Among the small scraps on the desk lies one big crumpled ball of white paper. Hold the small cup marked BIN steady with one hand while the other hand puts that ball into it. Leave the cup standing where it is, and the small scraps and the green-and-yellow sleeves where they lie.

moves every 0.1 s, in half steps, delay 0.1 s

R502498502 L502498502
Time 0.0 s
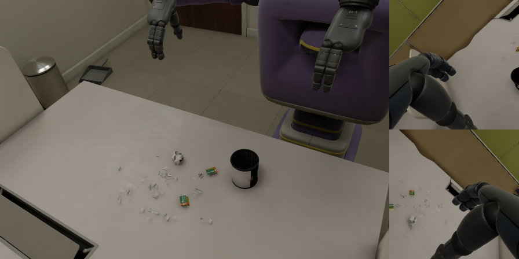C544 R470597427500600499450499414083t517489604i526592607m507592607e460593508 L554593376501600500551500586083t517511604i526408607m507408607e634559360

Lt500502499i500498499m500498499
Lt500508497i500492496m500492496
Lt499514492i500485491m500485491
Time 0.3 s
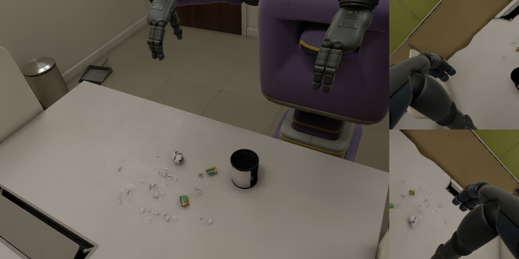C544 R470597427500600499450499414083t517489604i526592607m507592607e460593508 L554593376501600500551500586083t517512604i526407606m507407606e634559360

Lt498516489i500484489m500484489
Lt499513489i500486489
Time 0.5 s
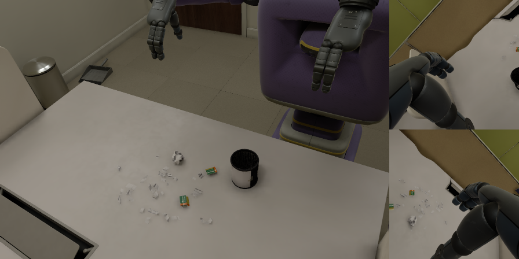C544 R470597427500600499450499414083t517489604i526592607m507592607e460593508 L554593376501600500551500586083t516520600i526398601m507398601e634559360

Lm500492493
Lt500504496
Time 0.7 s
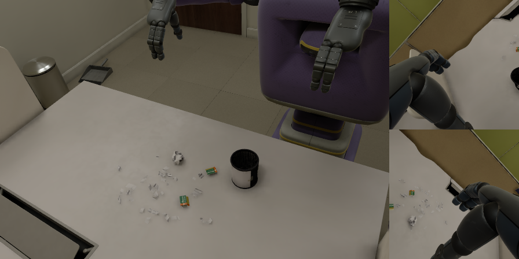C544 R470597427500600499450499414083t517489604i526592607m507592607e460593508 L554593376501600500551500586083t515528593i526390595m507390595e634559361

Lt501502498
Rt500501500i500499500m500499500 Lm500499499
R504502497t500504501i500495500m500495500 L502504500503500504500
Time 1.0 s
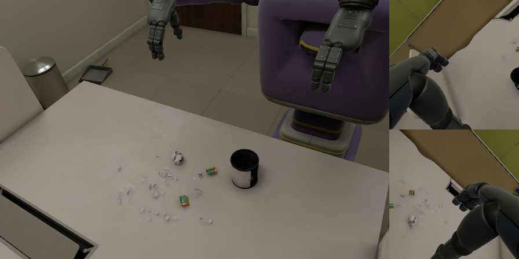C544 R470597427500600499450499414083t517489604i526592607m507592607e460593508 L554593376501600500551500586083t516531591i526387592m507387592e634559360

R502510491500502500500 L498514500506502509500
R499524484500506500500t500506501i500495500m500495500 L492530502509502515500
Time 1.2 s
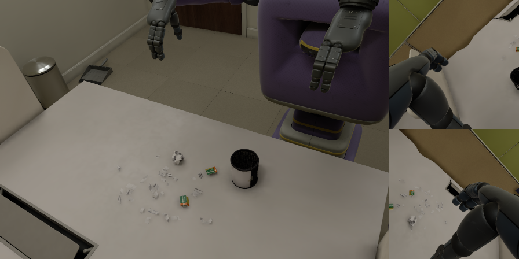C544 R470597426500600499450499414083t517491605i526591607m507591607e460593508 L554594376500600501551499586083t516531591i526387592m507387592e635560360

R497538476500508500500t500504501i500499500m500499500 L486546501514502522500
R496550468500508500500t500510502i500496501m500498501 L482556499519504525500
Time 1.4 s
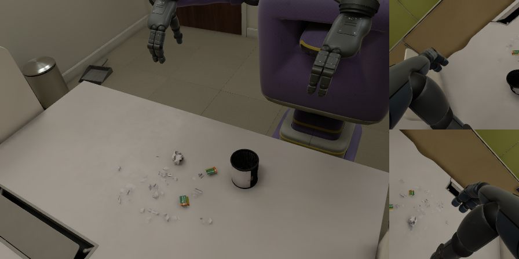C544 R470601424500600499447499415077t517494605i526587607m507587607e460595506 L552599376493600506552499585083t517531591i526387592m507387592e637566358

R495558462500510500500t500501500i500499500m500499500 L480560500520504529500
R494562460500512502500t500506501i500495500m500497500 L478562502520504529500
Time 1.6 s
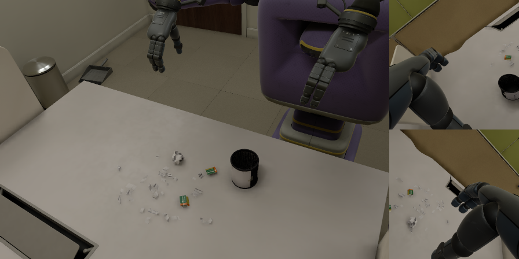C544 R469607420500600499445500417072t517498606i526586607m507586607e459597504 L549605376483598513554498584083t517531591i526387592m507387592e639574355

R494564460500512502500t500510501i500492500m500496500 L480564502520506529500
R494564460500512500500t500514501i500489500m500495500 L480564500520506531500e529570492
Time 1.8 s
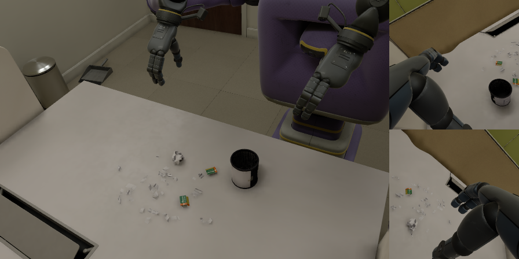C544 R468613416500600500442500419071t517499606i526585607m507585607e460599502 L547610376475595519555497584083t517531591i526387592m507387592e640578354

R494564460500512500500t500495499i500501500m500501500 L478564500520504531500e526572497
R495564462498510500500 L478564502520504529500
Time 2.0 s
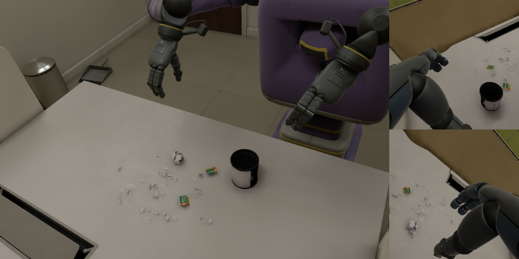C544 R467620412500600500438500422059t517506607i526580607m507580607e460603499 L544618376465590527557497582083t517531591i526387592m507387592e644586353

R494566467498510500500 L478564500520504529500
R494568471500512500500 L475564499520504529500
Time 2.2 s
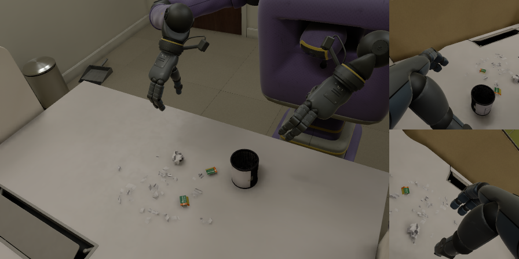C544 R466627407500600500435500424065t517502607i526582607m507582607e460606496 L541625377456583535559497581083t517531591i526387592m507387592e646594353

R497570474500512500500 L474564501520504529500
R498572480500512502500 L472564501520504529500
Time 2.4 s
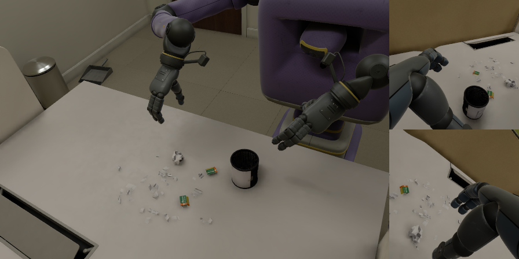C544 R465635404500600500432500427071t517497606i526584607m507584607e461610493 L538632377448575541560497580083t517531591i526387592m507387592e648603355

R499574486500512502500 L472562501520504531500
R500568490500510500500e510526488 L474560501520504529500
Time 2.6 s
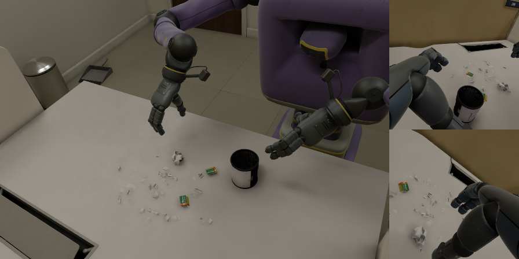C544 R465644401500600500428500430072t517497606i526584607m507584607e463614491 L535639377441565548562498579083t517531591i526387592m507387592e649612357

R501562494500508500500e508522490 L474558501519504527500
R500546498498508500500 L478546500517504523500
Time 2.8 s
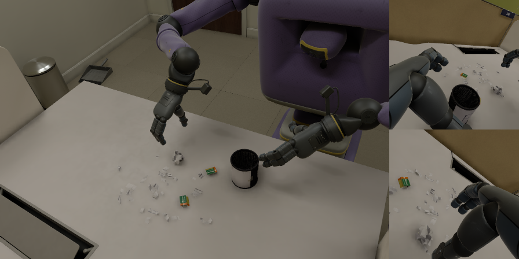C544 R465653400500600500425500434072t517497606i526584607m507584607e464618490 L531647377435552555564499577083t517531591i526387592m507387592e649624361

R502532500500506500500 L484532501511502516500
R502516500 L492516502506500509500
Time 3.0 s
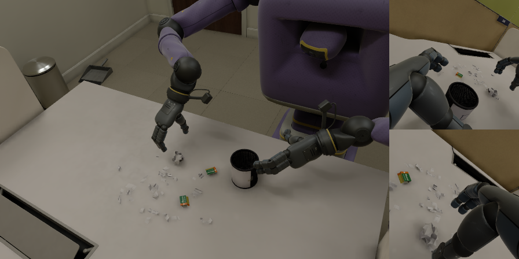C544 R464658399500600500424500435072t517497606i526584607m507584607e465619490 L528651377432545558565499576083t517531591i526387592m507387592e648627363

L498506502
L500498500500500502500
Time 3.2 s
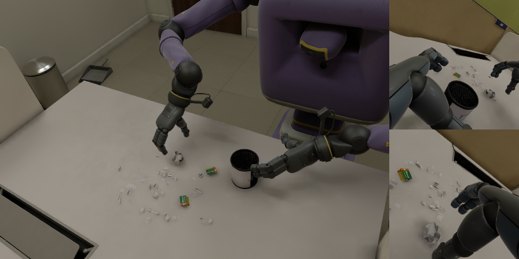C544 R465660399500600500423500436072t517497606i526584607m507584607e465620489 L527653377431541559565500576083t517531591i526387592m507387592e648630364

hold
L502498502
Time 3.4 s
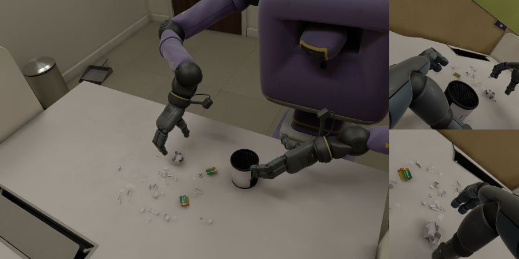C544 R465660399500600500423500436072t517497606i526584607m507584607e465620489 L527653377430540559565500576083t517531591i526387592m507387592e648630364

hold
hold
R503494504 L505496503
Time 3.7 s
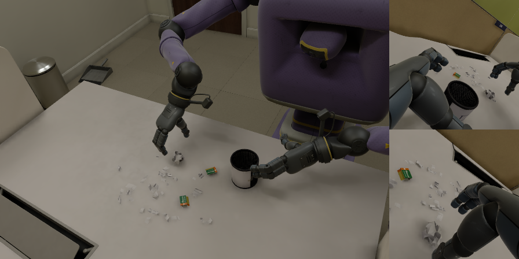C544 R464660399500600500423500436072t517497606i526584607m507584607e465620489 L527653377430540559565500576083t517531591i526387592m507387592e648630364

hold
hold
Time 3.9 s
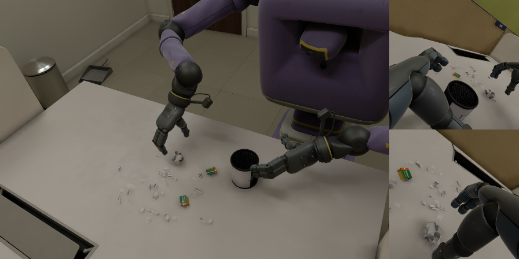C544 R465660400500600500423500436072t517497606i526584607m507584607e465620489 L527653377430540559565500576083t517531591i526387592m507387592e648630364

L502496502
hold
R502498500t500507500i500494500m500494500 L500498502t500497503i500507506m500507506
R502508500t500511500i500489500m500489500 L492508502t500490508i500512509m500512509
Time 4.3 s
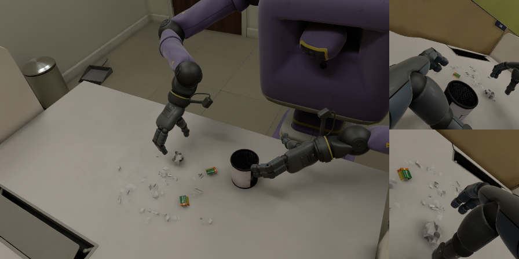C544 R465660400500600500423500436072t517497606i526584607m507584607e465620490 L527653377430540559565500576083t517531591i526387592m507387592e648630364

R502520500t500511500i500489500m500489500 L482520503t500490508i500512509m500512509
R500536500t500510500i500489500m500489500 L470532504t500491506i500512508m500512508
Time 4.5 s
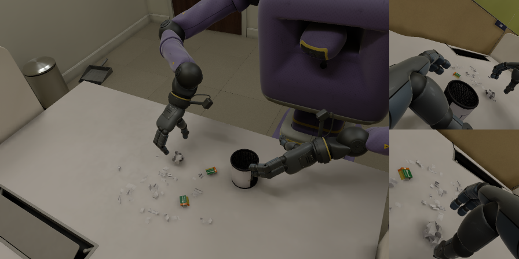C544 R465661399500600500423500436057t517504606i526577607m507577607e465620489 L526655377430540559565500576083t517526595i526395598m507395598e647630365

R500546500t500510500i500488500m500488500 L460542504t500495504i500512507m500512507
R502552500t500510500i500488500m500488500 L456548504t500496502i500512505m500512505
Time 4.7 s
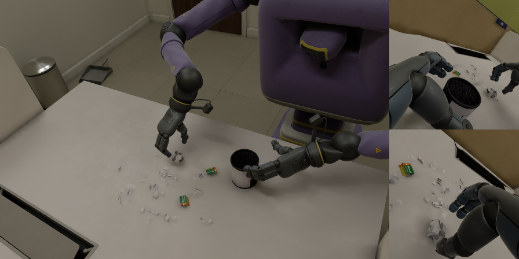C544 R464666399500600500423500436046t517509606i526571607m507571607e466622489 L522659378430540559565500576083t517521599i526401603m507401603e644632366

R502548498498500500500t500509500i500488500m500488500 L458546504t500495503i500512503m500512503
R500538500t500509500i500494500m500494500 L468534504t500494503i500511501m500511501
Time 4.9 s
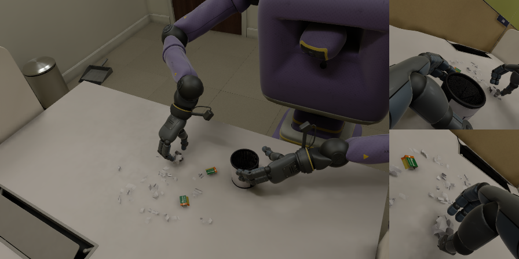C544 R464672399500600500423500436033t517515606i526563607m507563607e467624489 L517665378430540560565500576083t517518600i526409606m507409606e638634368

R500522500t500499499i500498499m500499499 L480522504t500493504i500511500m500511500
R502508500t500505499i500494498m500496499 L492510502t500494503i500504500m500504500
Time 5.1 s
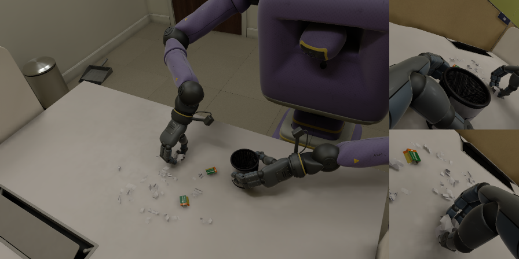C544 R464676399500600500423500436024t517519606i526559607m507559607e468626490 L514668378430540559565500576083t517515602i526415607m507415607e634636370

Rt501512497i500489496m500493498 Lt500488503i500504500m500504500
Rt501519495i500485495m500491498 Lt500494502i500501500m500501500
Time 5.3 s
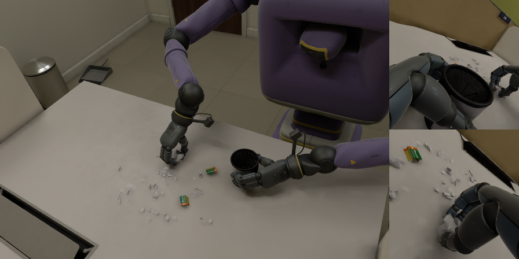C544 R464677398500600500423500436019t517521605i526556606m507556606e468627489 L513669378430540559565500576076t517510604i526419607m507419607e632636370

Lt500495502i500506500m500504500
Rt501509497i500492497m500496499 Lt500490502i500512499m500508500
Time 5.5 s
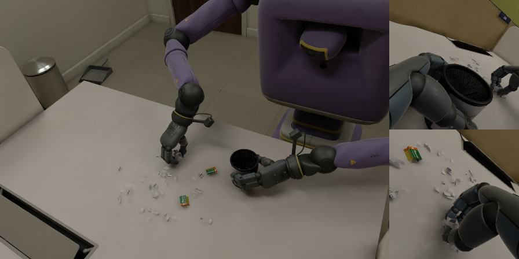C544 R464677398500600500423500436005t518530603i526551604m507551604e468627489 L513669378430540559565500576073t517508605i526419607m507419607e632636370

Rt500502500i500496499m500499501 Lt500484503i500515499m500510500
Rt500498501i500498500m500501501 Lt500484503m500508500
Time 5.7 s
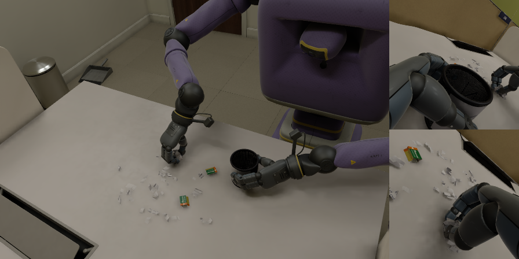C544 R464677398500600500423500436002t518532603i526549604m507549604e468627489 L513669378430540559565500576071t517507605i526420607m507420607e632636370

Rt499497502i500499501m500501502 Lt500481503i500517498m500512499
R502498502t500497502
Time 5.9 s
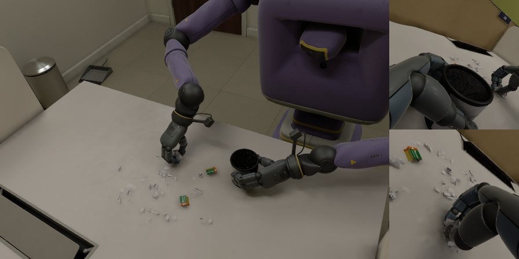C544 R464677398500600500423500436004t517530604i526549605m507549605e468627489 L513669378430540559565500576070t517506605i526421607m507421607e632636370

Rt500497501
Rt500498501i500499501m500500501 Lt499482503
hold
Rt500498501
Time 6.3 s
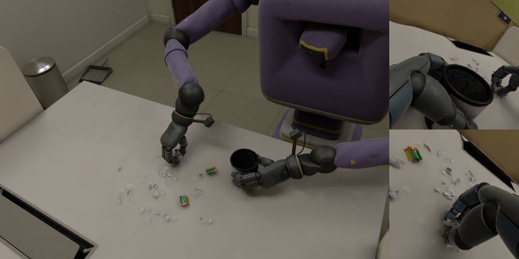C544 R464677398500600499423500436006t517528605i526549606m507549606e468627489 L513669378430540559565500576070t517507605i526421607m507421607e632636370

R500494502t500499500
R500482502
R502468500m500499500
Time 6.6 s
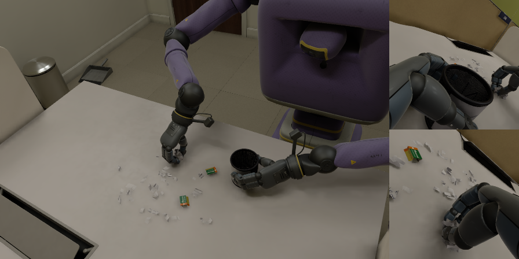C544 R464677399500600500423500436006t517527605i526549606m507549606e468627490 L513669378430540559565500576070t517507605i526421607m507421607e632636370

R508450498e490480490
R514436497
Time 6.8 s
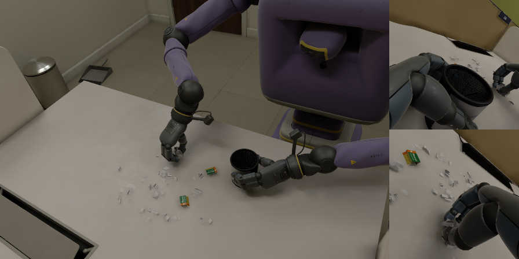C544 R464674398500600499423500436007t517527605i526549606m507549606e468626489 L513669378430540559565500576070t517507605i526421607m507421607e632636370

R519432494
R525438491
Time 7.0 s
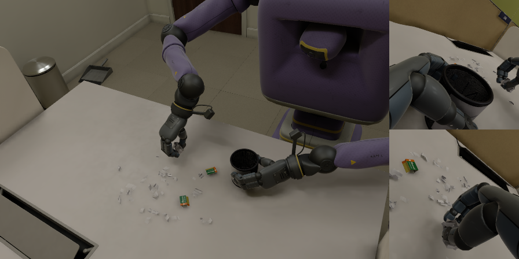C544 R466665398500600499423499436006t517527605i526548606m507548606e466622488 L513669378430540559565500576071t517507605i526421607m507421607e632637370

R525454491
R517468495
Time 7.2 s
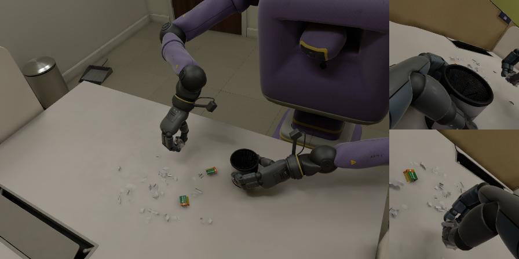C544 R468661397500600499423500436006t517527605i526548606m507548606e466621487 L513669378430540559565500576070t517507605i526421607m507421607e632637370

R509484496
R504494499
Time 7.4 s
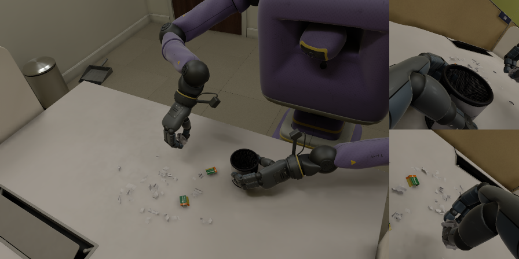C544 R470657396500600500423500436006t517527605i526548606m507548606e466621485 L513669378430540559565500576070t517507605i526421607m507421607e632637370

Lt498482503m500511500
hold
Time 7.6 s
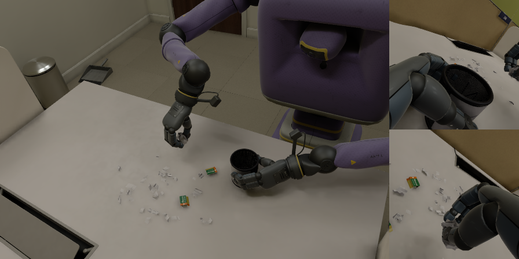C544 R470657396500600500423500436006t517527605i526548606m507548606e466621485 L513669378430540559565500576070t517507605i526421607m507421607e632637370

hold
R504496499
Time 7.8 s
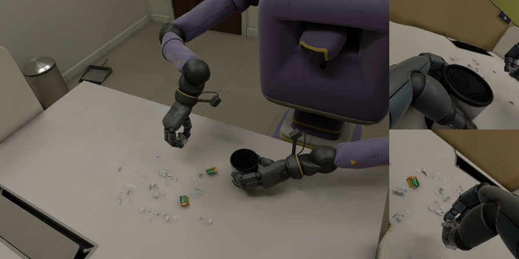C544 R470657396500600500423500436006t517527605i526548606m507548606e466621485 L513669378430540559565500576070t516507605i526421607m507421607e632637370

R515486495500496500500
R532474488498492502500
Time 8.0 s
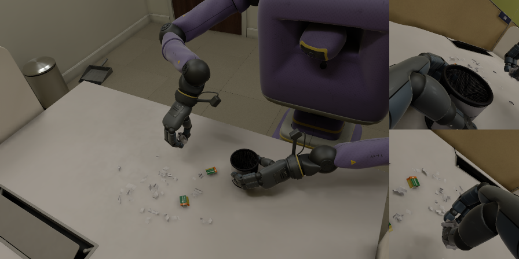C544 R470657396500600500423500436006t517527605i526548606m507548606e466621484 L513669378430540559565500576070t516507605i526421607m507421607e632637370

R555462477496486503500
R574452469496480503500
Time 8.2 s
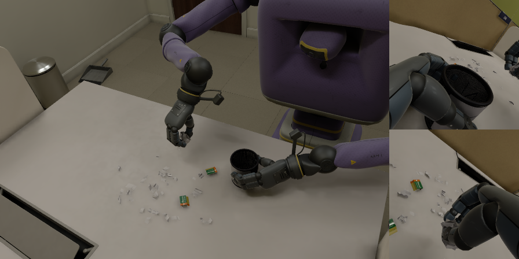C544 R473654395499600499425499434006t517527605i526548606m507548606e466621483 L513669378430540559565500576070t516507605i526421607m507421607e632637370

R587450463497476505500e513494442
R592456462497476505500e518494435
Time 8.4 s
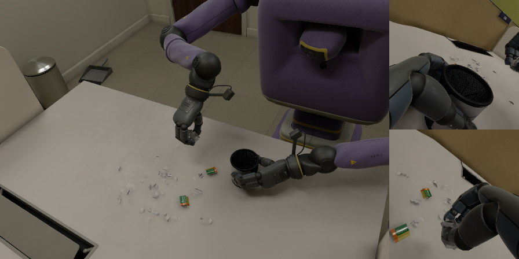C544 R481650391498600498430497428006t517527605i526548606m507548606e467621478 L513669378430540559565500576070t516507605i526421607m507421607e632637370

R596468459494476503500e524500434
R596488459494476503500 Lt500483503
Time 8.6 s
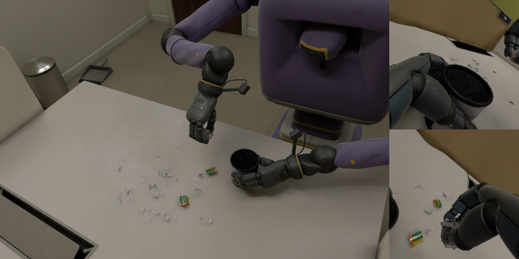C544 R491645387497600496437495422006t517527605i526548606m507548606e469620471 L513669378430540559565500576070t516507605i526421607m507421607e632636370

R587520465496482503500
R570546472498488500500
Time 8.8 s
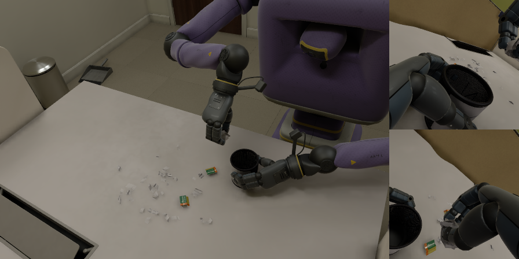C544 R501644382496600494445493417006t517527605i526548606m507548606e472621465 L513669378430540559565500576070t516507605i526421607m507421607e632637370

R546552483
R523546492
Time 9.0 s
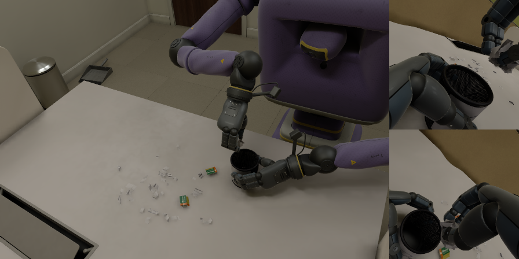C544 R509649379496600493449492415006t517527605i526548606m507548606e476624460 L513669378430540559565500576070t516507605i526421607m507421607e632637370

R512540498
R508532500
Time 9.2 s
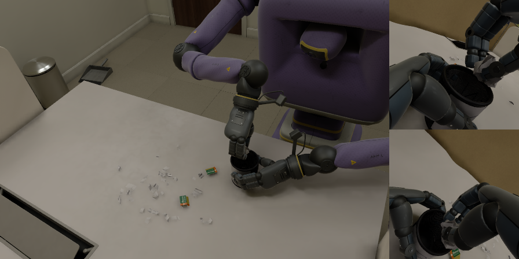C544 R512654378496600493449492414006t517527605i526548606m507548606e478627460 L513669378430540559565500576070t516507605i526421607m507421607e632637370

R504518501
hold
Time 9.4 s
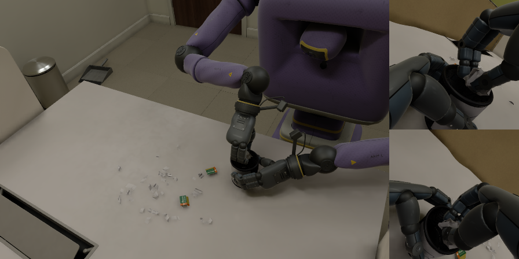C544 R512658378496600493449492414006t517527605i526548606m507548606e479629460 L513669378430540559565500576070t516507605i526421607m507421607e632637370

hold
hold
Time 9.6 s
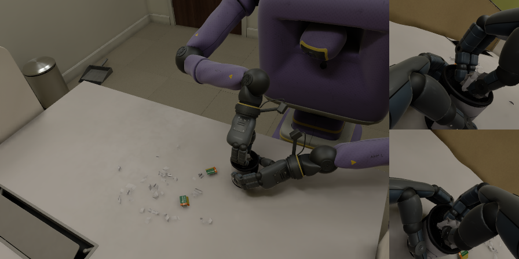C544 R513659377496600493449492414006t517527605i526548606m507548606e479629460 L513669378430540559565500576070t516507605i526421607m507421607e632637370

R502494502t500499500i500502500m500502500
Rt500495501i500507501m500508501
R504492501t500491501i500514501m500513501
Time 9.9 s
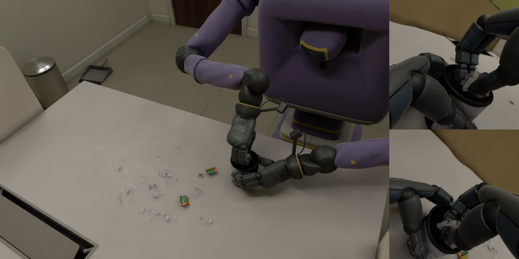C544 R513659377496600493449492414007t517526605i526549606m507549606e479629460 L513669378430540559565500576070t516507605i526421607m507421607e632637370

R504492501t500490500i500514500m500513500
R504492501m500510499
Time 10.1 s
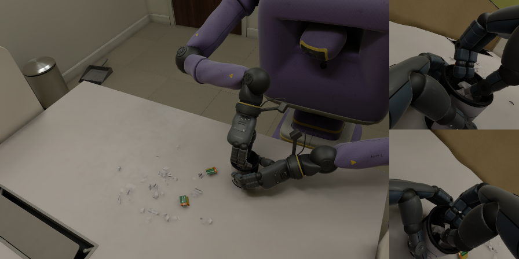C544 R513658377496600493449492414024t517520606i526560607m507560607e480629460 L513669378430540559565500576070t516507605i526421607m507421607e632637370

hold
Rm500502500
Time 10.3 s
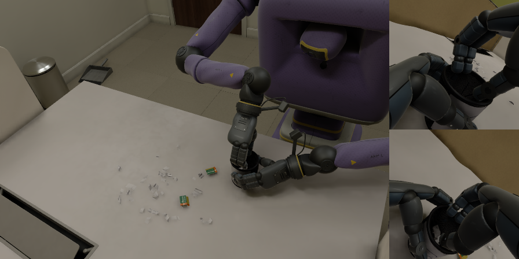C544 R513658377496600493449492414031t517517605i526563607m507563607e480629460 L513669378430540559565500576070t516507605i526421607m507421607e632637370

Lt500484503
hold
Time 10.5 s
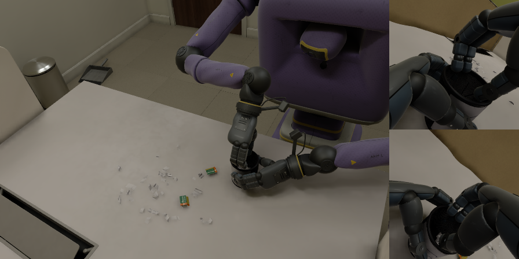C544 R513658377496600493449492414033t517516605i526564606m507564606e480629460 L513669378430540559565500576070t516507605i526421607m507421607e632637370

R500494502 Lt500489502i500512499m500508500
R500480502e495486493 Lt500497501i500503500m500502500
R498460502 Lt500501499i500499500m500499500
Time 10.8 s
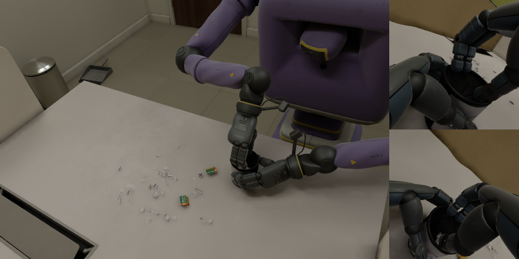C544 R513657377496600493449492414033t517516605i526564607m507564607e480629460 L513669378430540559565500576071t516508605i526421607m507421607e632637370

R494436509 Lt500504498i500496500m500496500
R487418519 Lt500505497i500493500m500493500
